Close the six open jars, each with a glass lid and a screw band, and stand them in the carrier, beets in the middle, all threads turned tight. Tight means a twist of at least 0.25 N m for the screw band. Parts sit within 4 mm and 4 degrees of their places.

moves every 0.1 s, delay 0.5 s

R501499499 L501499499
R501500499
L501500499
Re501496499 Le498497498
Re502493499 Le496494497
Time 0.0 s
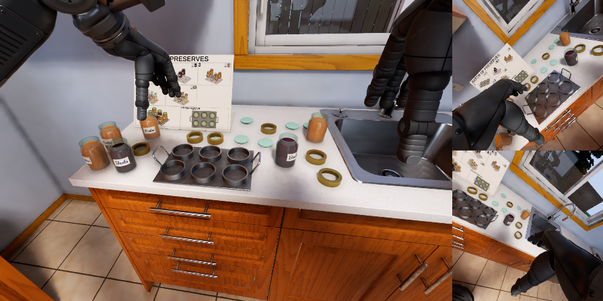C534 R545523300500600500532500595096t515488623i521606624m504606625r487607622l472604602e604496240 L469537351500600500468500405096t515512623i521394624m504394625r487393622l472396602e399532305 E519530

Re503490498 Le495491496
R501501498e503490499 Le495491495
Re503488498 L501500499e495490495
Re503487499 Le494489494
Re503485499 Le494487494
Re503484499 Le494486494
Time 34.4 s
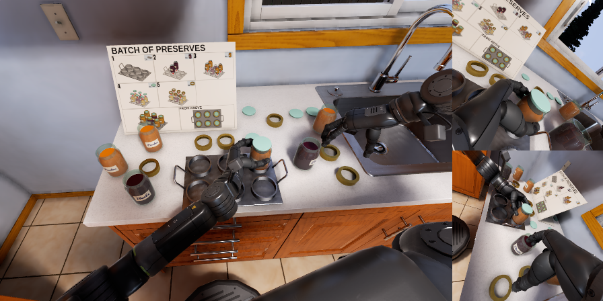C549 R588608345500600501407500536092t515493624i524600626m506601626r490541566l479540559e632533270 L528622355584527547549500413058t515491625i524417625m506417625r490458557l479459552e440619260 E480550

R502522499500491499500
R499511500500495499500
R499503499500498500500
R499499499
hold
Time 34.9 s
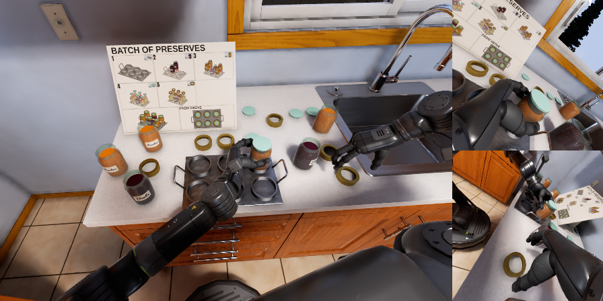C549 R598626343500600500400500504092t515493624i524600626m506601626r490540566l479540559e632542278 L528622355584527547549500413058t515491625i524417625m506417625r490458556l478458551e440619260 E480550

hold
hold
hold
R498499500
hold
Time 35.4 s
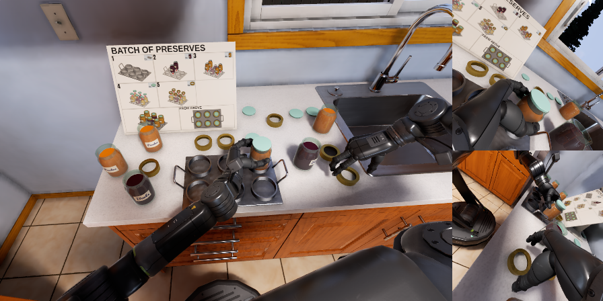C549 R598629343500600500400500500092t515493624i524600626m506601626r490540566l479540559e631544280 L528622355584527547549500413058t515491625i524417625m506417625r490458556l478458551e440619260 E480550

hold
R498498500
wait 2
R500506500t500505500i500496500m500496500 Lt504465492r500499499
R500514500t500510500i500490500m500490500
R500517500t500511500i500489500m500489500
R499512500t500510500i500490500m500489500
R499506499t500511500i500489500m500488500
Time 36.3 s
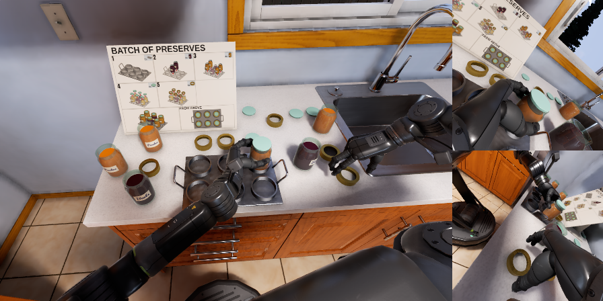C549 R598629343500600500400500500092t515493624i524600626m506601626r490540566l479540559e631544280 L528622355584527547549500413058t515491625i524417625m506417625r490458556l478458551e440619260 E480550

Rt500511500i500489500m500488500
Rt500510500i500490500m500490500
Rt500504499i499498499m500498499
Rt501518498i499493499m500493498r500500498l500500498
R499498500t502532494i498487498m500488496r500500497
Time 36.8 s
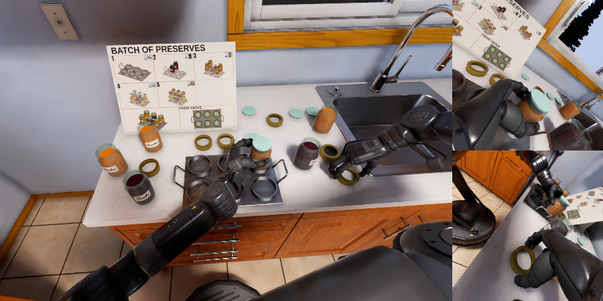C549 R598635343500600500400500500062t515508625i524585626m506585626r490540566l479540559e631546282 L528622355584527547549500413058t515491624i524417625m506417625r490457556l478458551e440619260 E480550

R499491500t503535493i498484498m499485496r500500497l500500497
R497483499500499500500t503536492i498481497m499481495r500500497
R488478496500495500500i498480497r500500497l501501498
R478476493500491500500r500500497l501501498
R469478491500486500500r500500497l501501498
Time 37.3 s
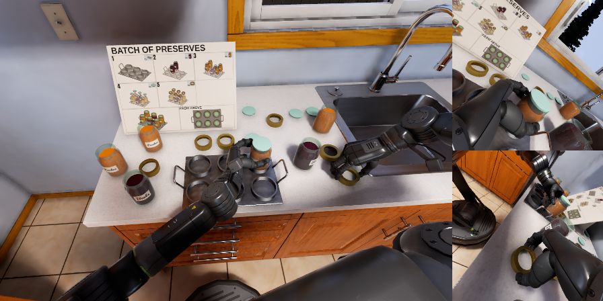C549 R598635343500600500400500500055t515511624i524581625m506581625r490540565l479540558e631546282 L528622355584527547549500413058t515491624i524417625m506417625r490457556l478458551e440619260 E480550

R465480490500482500500
R462483489499480500500r500501497l500500498
R462484489499480500500
R462485491500480500500t502536491l500500498
R462486492500479500500
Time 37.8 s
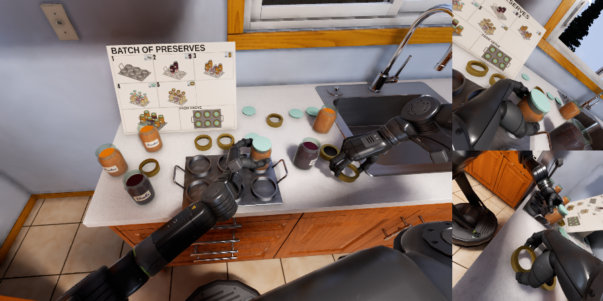C549 R591626341500600500401500489054t515511624i524581625m505580625r490540560l479541554e631544280 L528622355584527547549500413058t515491624i524417625m506417625r490457556l478458551e440619260 E480550

R462485495500480500500i498481497r500501499l500501499 Lt505465493
R461484499499480500500
R461484503500480500500
R461485507500480500500t502536492r499501499
R463485511500480500500
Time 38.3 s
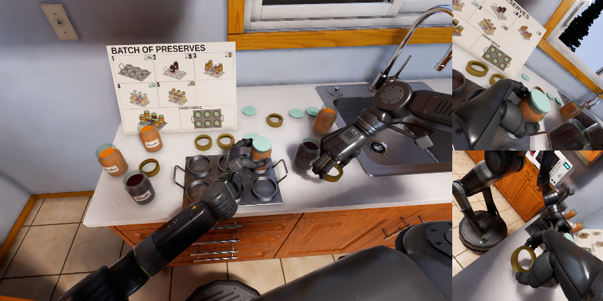C549 R573619336500600500410500456054t515511624i524581625m505580625r490541557l479541552e629549287 L528622355584527547549500413058t515491624i524417625m506417625r490457556l478458551e440619260 E480550

R464485514499480500500
R465485517499480500500
R466485519500479500500t502535492i498482497m501483495r500501499e460510539
R468486521501480500500
R468487521501480500500
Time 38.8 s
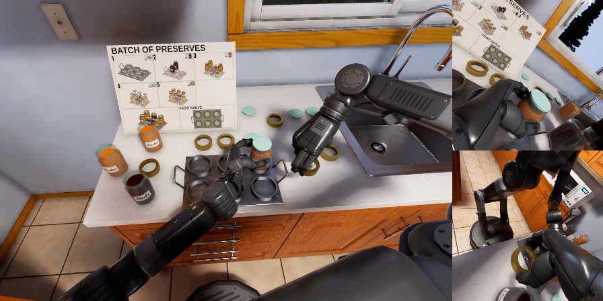C549 R556612338500600500428500430054t515511624i524581625m505580625r490542556l478542551e623558299 L528622355584527547549500413058t516491624i524417625m506417625r490457556l478458551e440619260 E480550

R468490521500480500500e456496531
R471493520500481500500e459488527
R478498515500486500500e469488519
R486503508501492500500t502534493m500483496e481493511
R494504503501496500500e492498504
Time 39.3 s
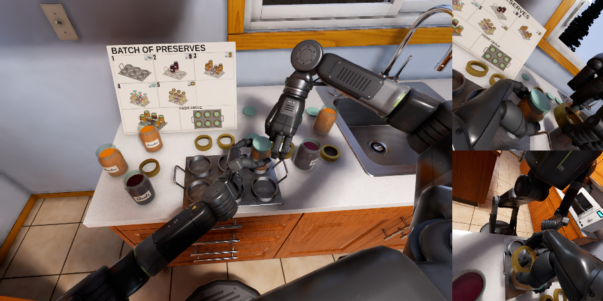C549 R539605348500600500459500409054t515511624i524581625m506580625r490543556l478542551e599566321 L528622355584527547549500413058t516491625i524417625m506417625r490457556l478458551e441619260 E480550

Re497499502 Lt502465493m499516497
hold
hold
hold
hold
